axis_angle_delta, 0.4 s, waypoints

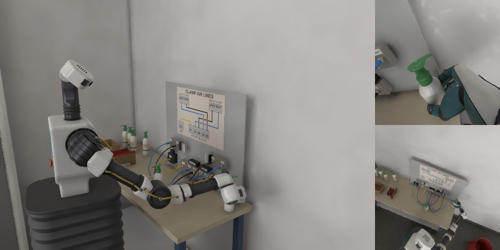R 685 -140 90, 4 82 -58, 100 -5 0, 43, tips 15 17 124, 21 75 125, 4 75 125, -12 70 121, -28 72 109. Base. Camera -109 -1276 809, 43 87 -26, 90 -44 0

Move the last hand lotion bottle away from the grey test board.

position: 0.1 0.1 2.9; rotation: 0.90 -0.44 0.06 0.1; gripper: 2.8; thumb: 0.2 3.2 -0.9; index: -0.1 -1.8 -0.4; middle: 0.1 -1.0 -0.2; ring: 0.0 -0.4 -0.1; little: 0.0 0.0 0.0
base: 0.0 0.0 0.0
